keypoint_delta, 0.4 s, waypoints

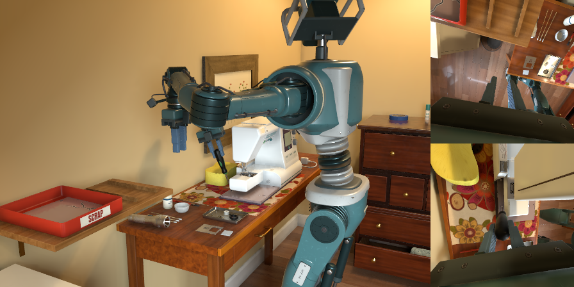R 7 438 1815, 32 95 2, 91 -30 -28, 25. L -112 287 1286, 0 100 1, 48 -1 88, 24. Base. Camera 1382, 0 21 98, 100 2 0

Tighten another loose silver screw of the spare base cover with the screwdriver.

R502502499533488506465512494 L500500500502501505498501497 B500500500
